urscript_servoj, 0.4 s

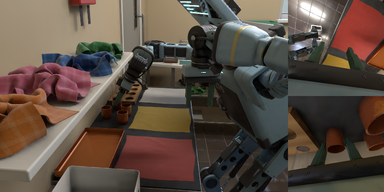R joints 120 35 -93 107 -120 83 -96, 586 -151 43, 50 -8 -86, 17 98 1, 48. L joints -7 114 63 130 121 -95 -34, 345 292 188, 0 1 -100, 100 -9 0, 59. Torso joints 385. Base. Camera 645 1041 498, -15 -93 -34, -99 16 -1
servoj([2.0922, 0.6076, -1.6246, 1.8615, -2.0879, 1.4517, -1.6681]) # right
rq_move(145) # right
servoj([-0.1250, 1.9948, 1.1022, 2.2768, 2.1033, -1.6601, -0.5975]) # left
rq_move(118) # left
set_torso([0.385])
set_base([0.000, 0.000, 0.0000])

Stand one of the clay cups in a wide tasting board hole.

servoj([2.0999, 0.6077, -1.6189, 1.8622, -2.0786, 1.4588, -1.6717]) # right
rq_move(165) # right
